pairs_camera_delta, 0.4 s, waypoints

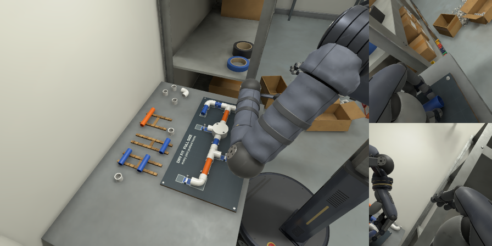R 474 -171 898, -85 27 45, -51 -63 -59, 96, tips 15 -12 123, 21 106 124, 4 106 125, -13 107 122, -28 104 102. L 285 -57 963, 0 68 74, -36 69 -63, 7, tips 16 -31 124, 16 -61 126, 7 -45 63, -10 -43 56, -22 -42 51. Camera 700, -1 -68 -73

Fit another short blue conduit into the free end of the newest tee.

R: position x=+0 y=+0 z=+0 rotation rx=+0.0 ry=+0.1 rz=+0.1 thumb thumb_x=+0 thumb_y=+0 thumb_z=+0 index index_x=+0 index_y=+0 index_z=+0 middle middle_x=+0 middle_y=+0 middle_z=+0 ring ring_x=+0 ring_y=+0 ring_z=+0 little little_x=+0 little_y=+0 little_z=+0 | L: position x=-6 y=-2 z=+2 rotation rx=+0.2 ry=+0.0 rz=+0.1 grip=-7 thumb thumb_x=+2 thumb_y=-17 thumb_z=-6 index index_x=+2 index_y=+18 index_z=-7 middle middle_x=+0 middle_y=+0 middle_z=+0 ring ring_x=+0 ring_y=+0 ring_z=-1 little little_x=+0 little_y=+0 little_z=+0
